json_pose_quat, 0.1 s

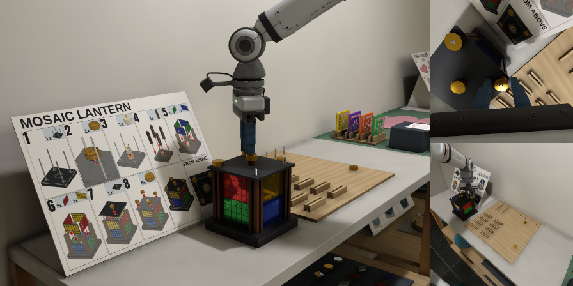R 626 237 155, 0 0 -100, 67 -74 0, 32. Camera 119 1107 423, 55 -80 -24, -83 -56 -2
{"arm": {"position": [0.626, 0.237, 0.155], "rotation": [0.000, 0.933, 0.360, 0.001], "gripper": 0.032}}

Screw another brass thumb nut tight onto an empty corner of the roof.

{"arm": {"position": [0.625, 0.237, 0.155], "rotation": [0.000, 0.818, 0.575, 0.001]}}
